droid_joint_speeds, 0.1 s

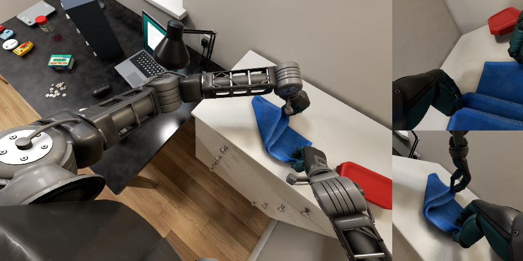R joints 54 49 -70 118 37 -64 49, 519 -117 234, 6 3 -100, 93 35 6, 9, tips 16 39 121, 21 62 124, 4 63 124, -13 61 122. L joints 59 16 -58 72 49 -64 8, 659 14 232, -2 2 -100, -80 60 3, 3, tips 16 -41 121, 21 -59 124, 4 -59 124, -13 -58 122. Torso joints 498. Base. Head 47 69. Camera 198 41 806, 25 26 -93, 73 -69 0

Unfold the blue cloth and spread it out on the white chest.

[0.30, 0.00, -0.07, 0.00, 0.23, -0.09, 0.00, 1.00, 0.000, 0.000, 0.000, 0.000, 0.000, 0.000, 0.000, 0.000, 0.000, 0.000, 0.000, 0.000, 0.07, 0.05, 0.05, 0.14, 0.05, -0.16, 0.05, 1.00, 0.000, -0.015, 0.002, 0.000, 0.000, 0.000, 0.000, 0.000, 0.000, 0.000, 0.000, 0.000, 0.003, 0.000, 0.000, 0.00, 0.00, 0.00]
